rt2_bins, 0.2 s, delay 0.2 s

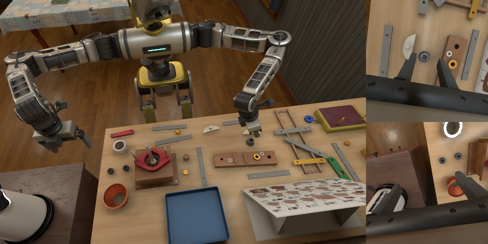R 451 -346 223, 0 0 -100, 0 100 0, 110. L 436 361 116, 3 41 -91, 100 -7 0, 43. Base. Camera 838 21 827, -57 5 -82, 15 99 -4

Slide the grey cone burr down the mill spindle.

0 128 128 128 128 128 128 0 128 129 121 128 128 128 155 128 128 128
